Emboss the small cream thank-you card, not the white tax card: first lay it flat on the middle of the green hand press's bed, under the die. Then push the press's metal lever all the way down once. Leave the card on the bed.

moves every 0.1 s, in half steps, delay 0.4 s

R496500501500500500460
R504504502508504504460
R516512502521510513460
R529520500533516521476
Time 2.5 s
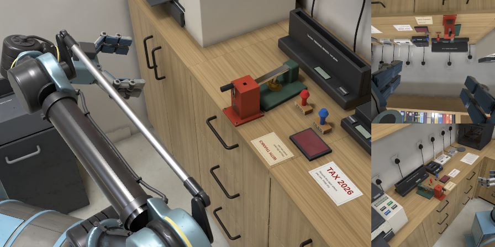C544 R457692501587539531475481595120

R537524501541522525500
R540526502543526529500
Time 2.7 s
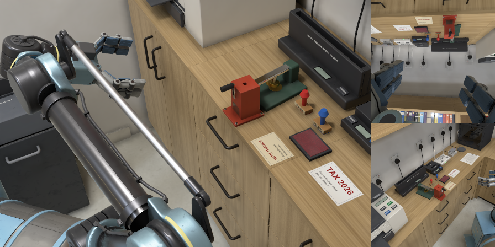C544 R457693501586540531476478595100

R540528502546528529500
R540528502546528529500
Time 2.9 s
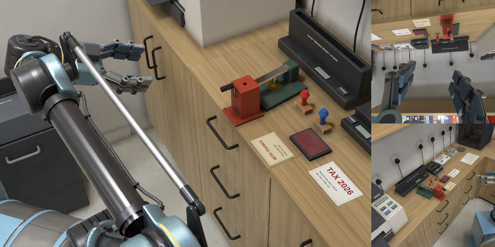C544 R461695501585543531484466593076

R538528503543528529500
R538528503542528527500
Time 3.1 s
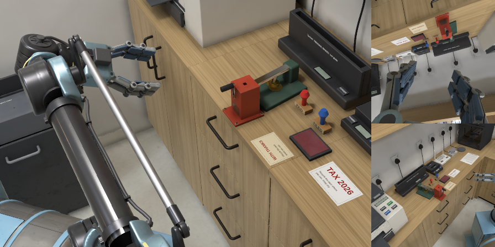C544 R466698501583547530497450587076

R539530505541530525500
R541530504540530526500
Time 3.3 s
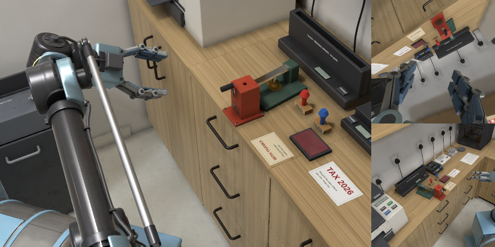C544 R471701502581551529512437576076

R541532504541532528500
R541534504541534528500
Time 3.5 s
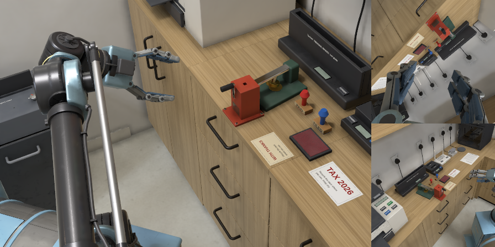C544 R475704502579555529527428564076

R542534505541536528500
R545534506540538526500
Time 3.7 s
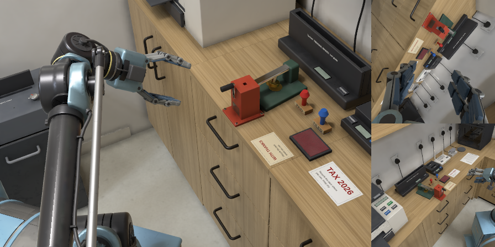C544 R481708502576558528541423549076

R545536506538538528500
R547538505538540528500
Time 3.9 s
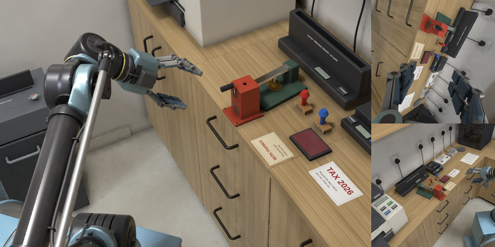C544 R486712503573562528554422531076

R548540506537542526500
R548542506535542527500
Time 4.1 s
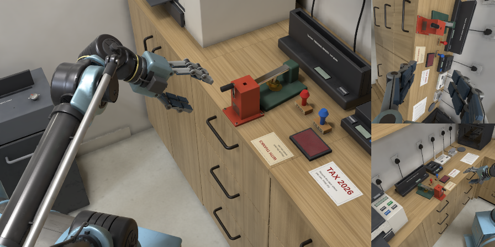C544 R491716503571565527565425511076

R549544508534542525500
R551546507532542526500
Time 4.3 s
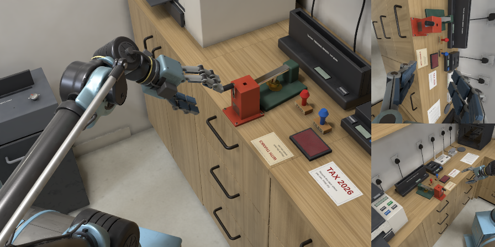C544 R497720503568569527573432490076

R552550509532544526500
R550554510530546526500
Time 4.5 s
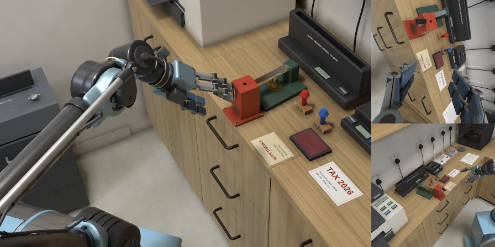C544 R502725504564572526576442470076

R551558511528546524500
R554566512528546524500
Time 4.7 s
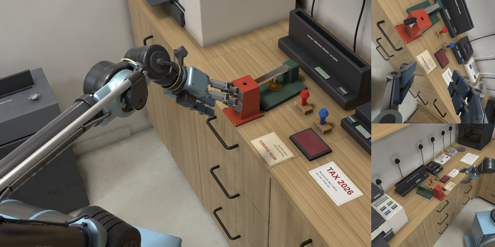C544 R508730504561575525575455452076

R554576512527546525500
R548576514522540522500
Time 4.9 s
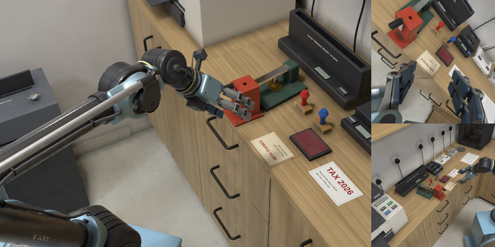C544 R515736505558578524569469435076

R535564513514528514500
R520544508507516507500
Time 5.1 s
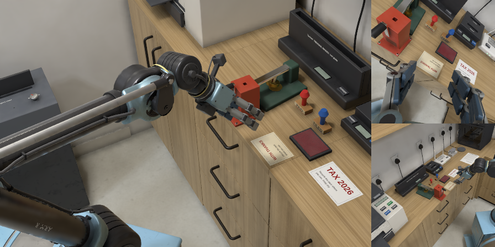C544 R521743506555580523559483421076

R507520503502506503500
R499502503
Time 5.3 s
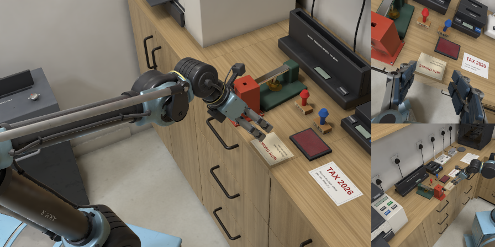C544 R527752507552583523546495412076

R497496502
hold
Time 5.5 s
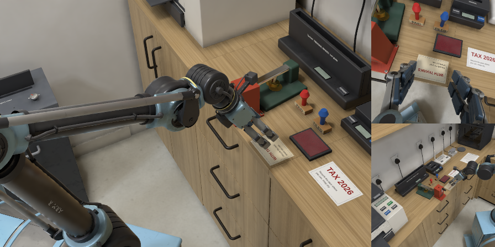C544 R530758508550583522540500409076

hold
hold
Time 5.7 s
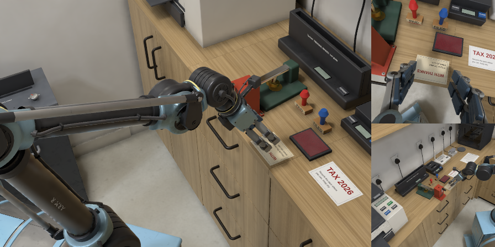C544 R530759508550584522540500408076

R495496503
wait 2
R497498502
hold
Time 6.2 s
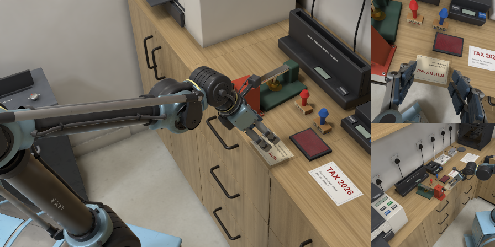C544 R530758508550584522540500408076

R499500503
R513510508
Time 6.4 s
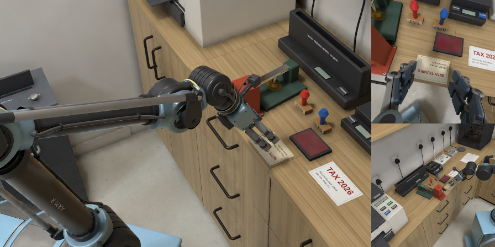C544 R530758509550584522540500408076

R527522515
R538530520
R543534521
R543536521
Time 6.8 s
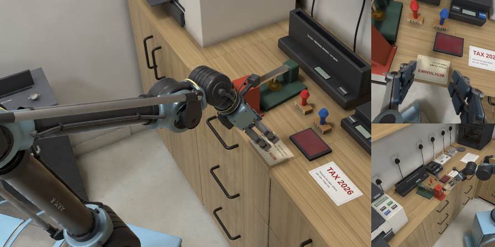C544 R530758509550584522540500408076

R537536519
R523530513498498501500
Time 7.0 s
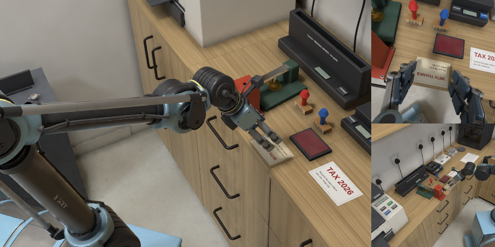C544 R534762511550584522540500408076

R509524506
R492514498500500500500
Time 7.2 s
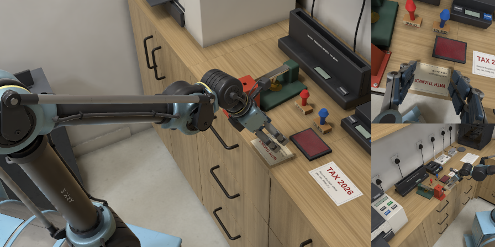C544 R540767513550584522540500408076

R478504493
R468502488
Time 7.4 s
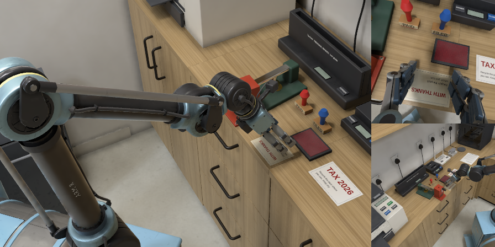C544 R543770515550584522540500409076

R465502487
R467502486
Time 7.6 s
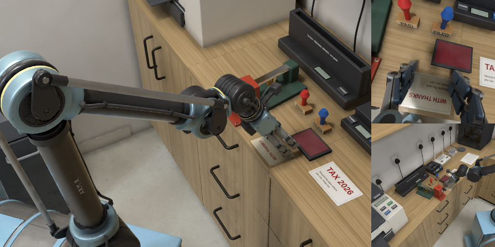C544 R544772515550584522541500409077

R471504489
R478504493
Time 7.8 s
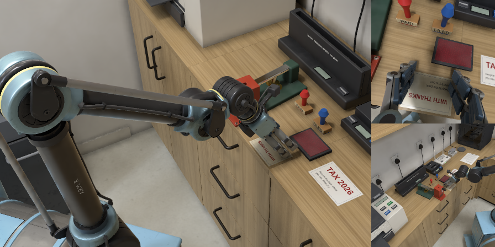C544 R540772513550584522541500409077

hold
hold
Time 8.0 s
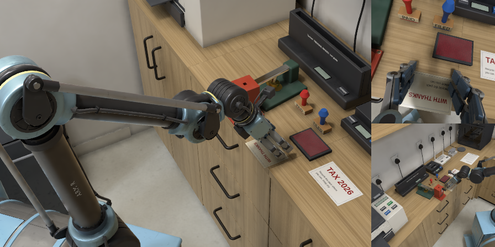C544 R538772512550584522541500409077

hold
R497494502498500501540
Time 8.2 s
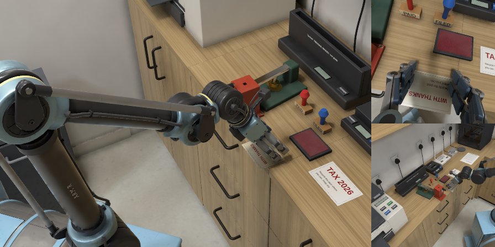C544 R536772511550584522541500409077

R494488502499500503540
R482492495495500511538
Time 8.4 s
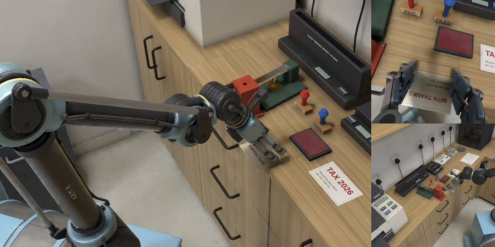C544 R535772511550584522541500409077

R471500489490502521500
R464506486487502528500
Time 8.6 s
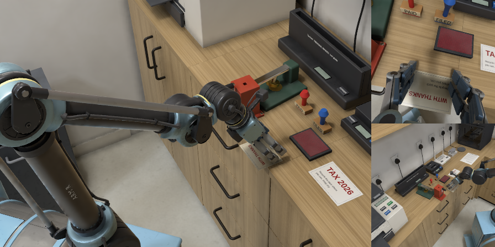C544 R535772511550584522541500409077

R460510484487500531500
R460508484487500531500
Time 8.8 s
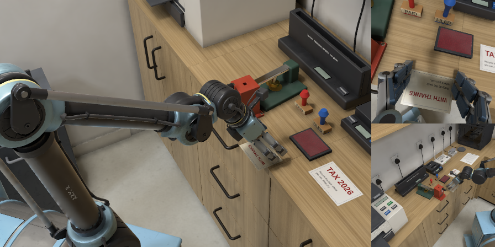C544 R534771511548585522541500409113

R461508485487500531500
R465512487487500528500
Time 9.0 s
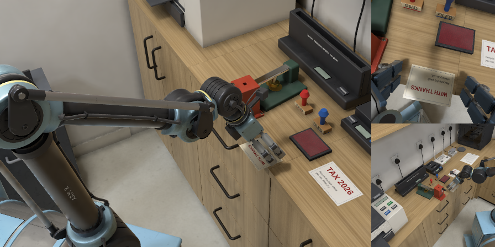C544 R531772509541590518540500408120

R468516488488500522500
R474518491491502516500
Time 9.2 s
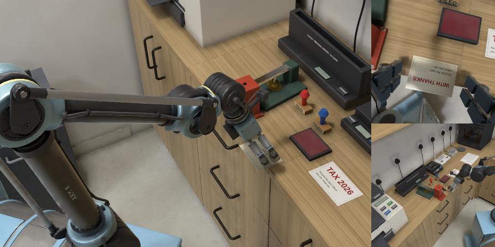C544 R527773507531594514540500409120

R480520492493502512500
R488514496497500507500
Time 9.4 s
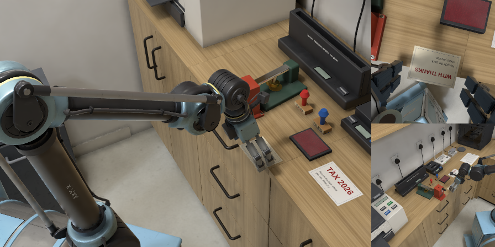C544 R523774506520597509540500408120

hold
hold
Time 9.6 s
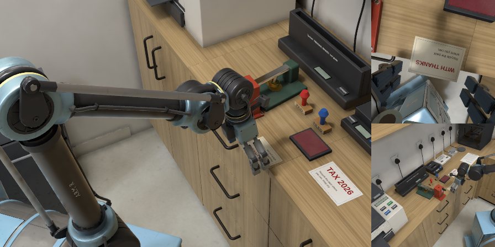C544 R520776504514599506540500408120

hold
R498498501500500500479
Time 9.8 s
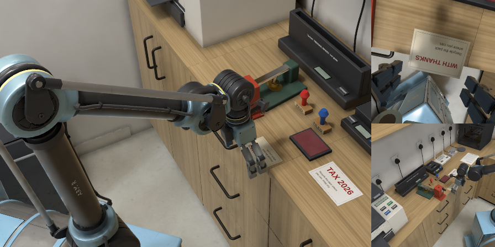C544 R518779503510599504539500408120

hold
hold
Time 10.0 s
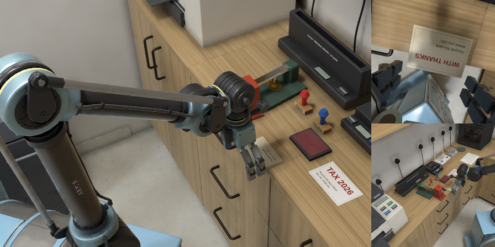C544 R518779503510599504540500408120

hold
hold
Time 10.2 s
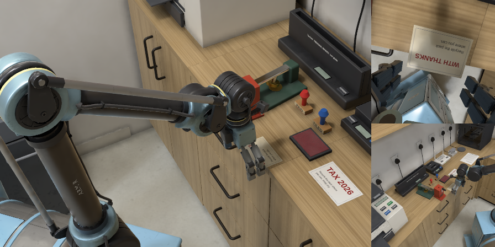C544 R518779503510599504540500408118

hold
R499482506
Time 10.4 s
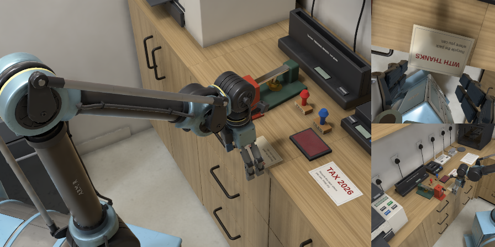C544 R518779503510599504540500408104

R502458511500504500500
R511434519500510500500
R520416533501516502500
R524408542499520503500
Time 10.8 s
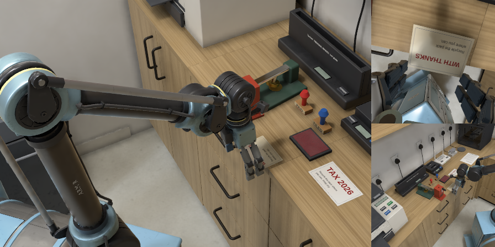C544 R518779503510599504540500408104

R524406546499522503500
R524410554501522502500
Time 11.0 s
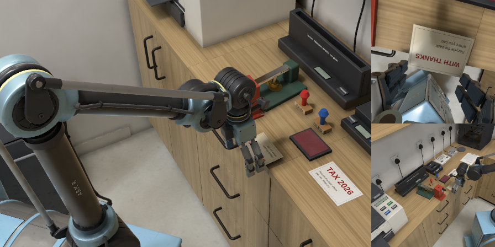C544 R519773505509599504538500407104

R521418568502522499500
R516434581501530502500
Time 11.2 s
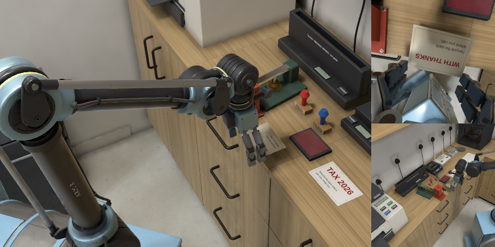C544 R522764509509600503531501405104

R511452591502544503500
R505472600502554503500
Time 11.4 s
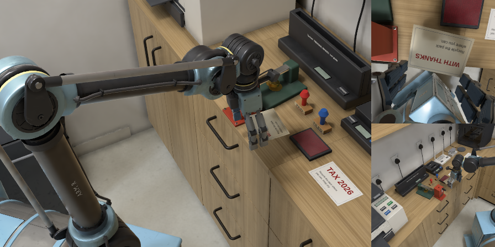C544 R524754513508600502523500403104

R497488606502552503500
R493496608502550503500
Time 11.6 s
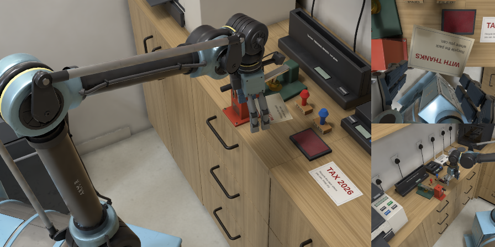C544 R527745521508600502514501401104

R493500608503548505500
R493500608503548505500
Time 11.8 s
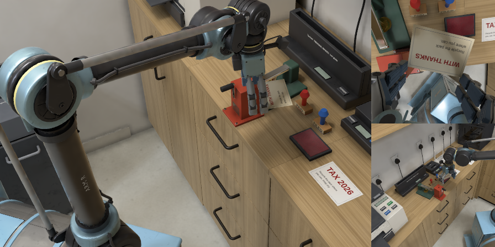C544 R528741531507600501496501400104

R494500610503548505500
R494500605502550506500
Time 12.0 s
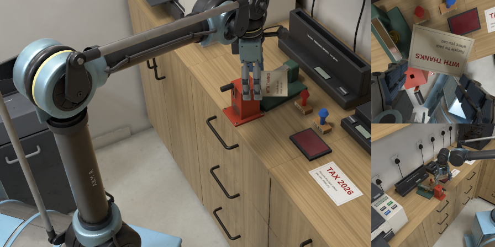C544 R528740542506600500477502403104

R495502600502554506500
R496504597502550503500
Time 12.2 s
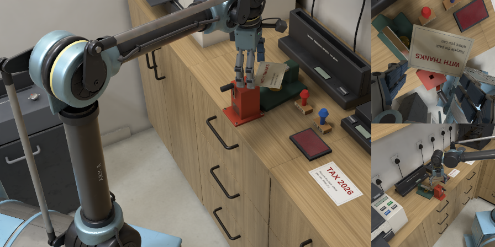C544 R527740554504600500459502409104

R500510597501536502500
R502512588501524502500
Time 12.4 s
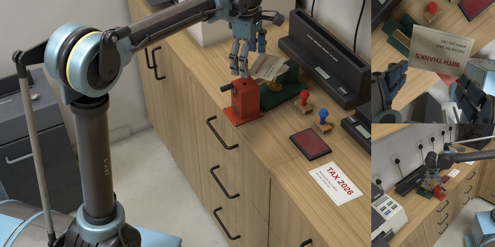C544 R527740566502600500443501418104

R503514573503518501500
R501510548503512501500
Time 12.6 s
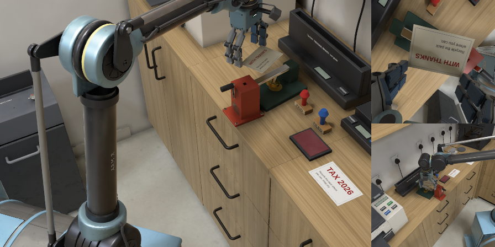C544 R526740576500600500428500431104

R500504522503506501500
hold
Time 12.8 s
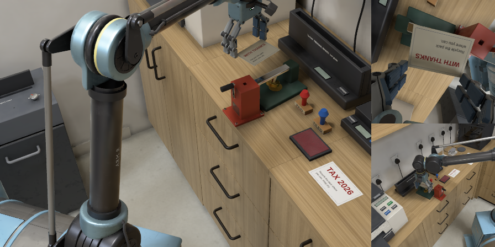C544 R527742586500600500420499440104

hold
hold
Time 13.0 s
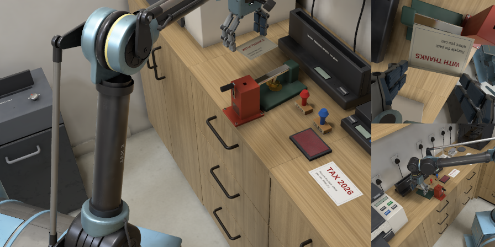C544 R527743593499600501416500445104

hold
hold
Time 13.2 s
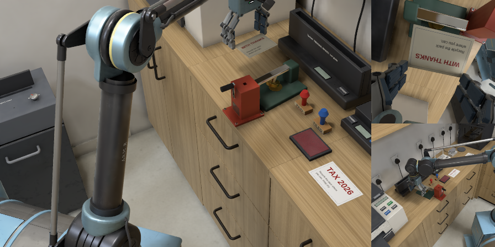C544 R527744595499600501415500447104

hold
hold
